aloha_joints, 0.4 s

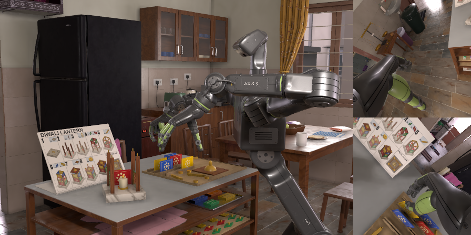R joints 97 85 -104 114 55 -61 61, 457 -434 198, 2 0 -100, 93 -36 2, 15, tips 15 31 125, 23 62 126, 7 62 125, -10 40 66, -21 39 60. L joints 57 119 -46 135 96 -55 26, 313 398 326, 1 0 -100, -100 0 -1, 96, tips 15 12 123, 21 -106 124, 4 -106 125, -13 -107 122, -28 -104 102. Torso joints 449. Base. Camera 285 1632 574, 3 -99 -12, -100 -4 1
[1.001, 2.083, -0.800, 2.348, 1.676, -0.960, 0.455, 1.00, 0.015, 0.012, 0.123, 0.021, -0.106, 0.124, 0.004, -0.106, 0.125, -0.013, -0.107, 0.122, -0.028, -0.104, 0.102, 1.693, 1.485, -1.820, 1.990, 0.959, -1.057, 1.059, 0.16, 0.015, 0.031, 0.125, 0.023, 0.062, 0.126, 0.007, 0.062, 0.125, -0.010, 0.040, 0.066, -0.021, 0.039, 0.060, 0.449, 0.000, 0.000, 0.000]

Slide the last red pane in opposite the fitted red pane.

[1.000, 2.083, -0.799, 2.349, 1.675, -0.961, 0.456, 1.00, 0.015, 0.012, 0.123, 0.021, -0.106, 0.124, 0.004, -0.106, 0.125, -0.013, -0.107, 0.122, -0.028, -0.104, 0.102, 1.588, 1.677, -1.839, 1.874, 0.934, -0.908, 1.024, 0.16, 0.015, 0.031, 0.125, 0.023, 0.061, 0.126, 0.007, 0.061, 0.125, -0.010, 0.040, 0.066, -0.021, 0.039, 0.060, 0.449, 0.000, 0.000, 0.000]
